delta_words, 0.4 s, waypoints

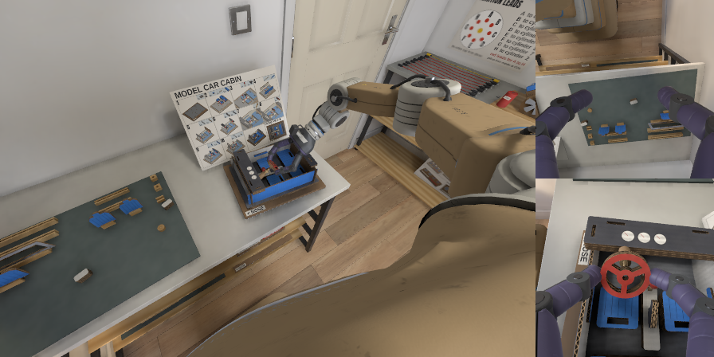R 23 514 462, -72 62 -30, -43 -7 90, 41, tips 0 -28 146, 0 29 146. L -339 146 -91, -1 100 0, -87 -1 -49, 60, tips 0 39 146, 0 -38 146. Base. Head -31 52. Camera 649, 0 78 62, 100 0 0

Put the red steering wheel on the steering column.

R left 6 down 5 near 2 tipaway 0 close 15t500506499i500490498 L near 1 open 1t500500500i500500500 B500500500
